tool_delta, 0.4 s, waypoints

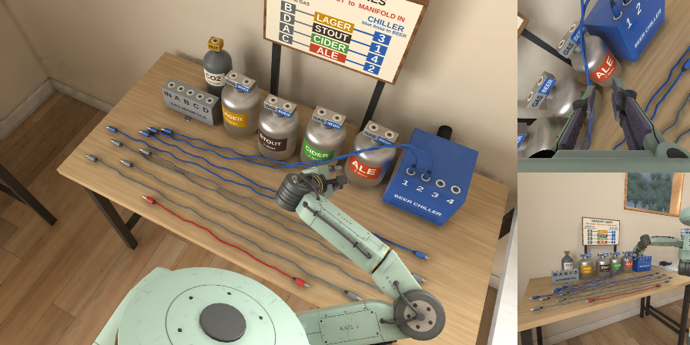R 231 966 581, 59 60 54, 22 53 -82, 28. Base. Camera 1950, 1 85 52, 100 -1 0

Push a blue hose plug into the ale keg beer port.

R368435473477464514500
